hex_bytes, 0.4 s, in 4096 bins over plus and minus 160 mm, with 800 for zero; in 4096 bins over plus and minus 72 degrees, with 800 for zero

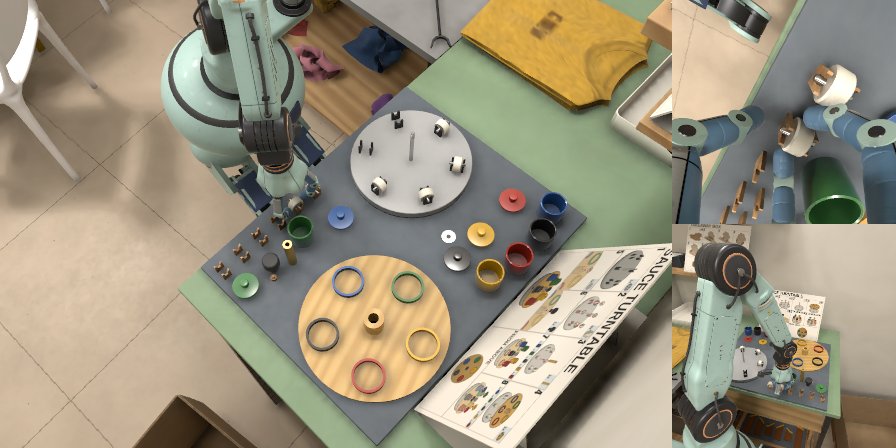R -168 1134 626, 2 100 3, 70 0 -71, 36, tips 0 -26 147, 22 13 147, -23 13 147. Base. Camera 1171, -6 89 45, 100 7 0

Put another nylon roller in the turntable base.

800800800800800800CC18008008007CC7D681482F7E7813800800800
